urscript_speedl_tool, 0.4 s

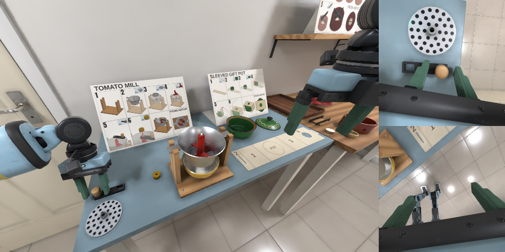R 285 166 234, 0 100 0, 100 0 0, 110. L -295 401 219, 9 94 -33, -97 1 -25, 48. Head 0 34. Camera 429, 0 56 83, 100 0 0

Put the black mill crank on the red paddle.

speedl(in_tool([0.000, 0.000, 0.000, 0.00, 0.00, 0.00]), a=5) # right
rq_move(0) # right
speedl(in_tool([0.000, 0.000, 0.000, 0.00, 0.00, 0.00]), a=5) # left
rq_move(250) # left
set_head([0.00, 0.00])
